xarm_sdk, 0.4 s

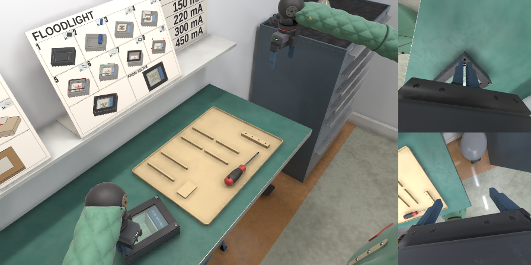R 759 -409 235, 0 0 -100, 0 -100 0, 110. L 585 451 87, 0 0 -100, 89 45 0, 8. Camera 150 557 863, 56 -48 -68, -67 -75 -2
right.set_servo_cartesian([758.7, -409.1, 235.5, 179.9, 0.1, 0.0])
right.set_gripper_position(850)
left.set_servo_cartesian([585.5, 450.9, 86.5, -179.9, 0.1, 116.7])
left.set_gripper_position(59)

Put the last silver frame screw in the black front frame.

right.set_servo_cartesian([758.9, -408.9, 235.4, 179.9, 0.1, 0.0])
left.set_servo_cartesian([585.2, 448.7, 67.7, -179.9, 0.0, 116.7])
left.set_gripper_position(51)
